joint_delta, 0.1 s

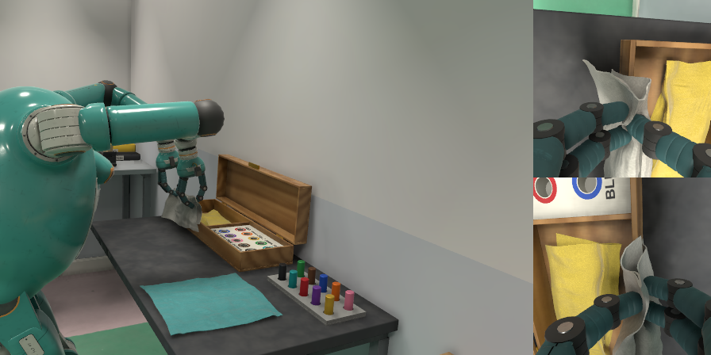R joints 108 30 -87 95 -97 76 90, 471 46 117, 23 1 -97, -97 0 -23, 0, tips 0 8 141, 12 24 146, -12 23 146. L joints 100 73 -90 121 -98 69 71, 449 211 111, 19 -1 -98, 98 0 19, 0, tips 0 12 142, 12 -3 142, -12 1 145. Torso joints 460. Base. Camera -88 -1377 508, 49 85 -19, 87 -48 6

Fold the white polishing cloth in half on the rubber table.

R498496492479475488490500t500512491i500485495m500483494 L493485501469484493489500t500482491i500506496m500518490 B500500500
